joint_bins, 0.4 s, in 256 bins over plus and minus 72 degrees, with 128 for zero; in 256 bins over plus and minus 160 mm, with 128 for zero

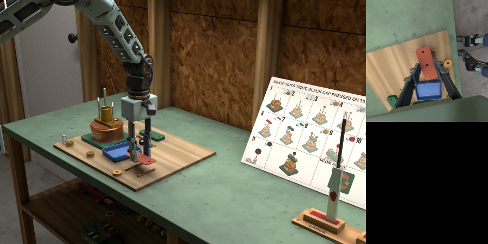R joints 50 53 40 104 -48 42 -74, 485 -166 72, -1 1 -100, -100 0 1, 41. Torso joints 427. Base. Camera -305 -1131 650, 66 66 -36, 70 -71 0

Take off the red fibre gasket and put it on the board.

125 134 123 126 124 123 130 58 128 128 128 128
